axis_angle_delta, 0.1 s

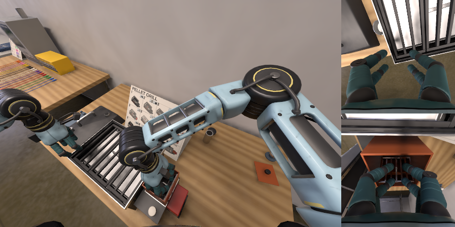R 238 24 209, -10 -27 -96, 88 -48 5, 15, tips 19 -16 131, 19 16 131, -19 15 131, -19 -15 130. L 352 390 240, 0 0 -100, -72 -70 0, 44, tips 19 30 131, 19 -30 131, -19 -30 131, -19 30 131. Base. Head 0 47. Camera 133 3 662, 68 0 -73, 0 -100 0

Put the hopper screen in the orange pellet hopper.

right position: -0.1 0.0 1.9; gripper: 1.6; thumb: 0.0 0.0 0.0; index: 0.0 0.0 0.0; middle: 0.0 0.0 0.0; ring: 0.0 -0.6 0.2
left position: 0.0 0.0 0.0; gripper: 4.4; thumb: 0.0 -0.1 0.0; index: 0.0 0.0 0.0; ring: 0.0 0.0 0.0
base: 0.0 0.0 0.0
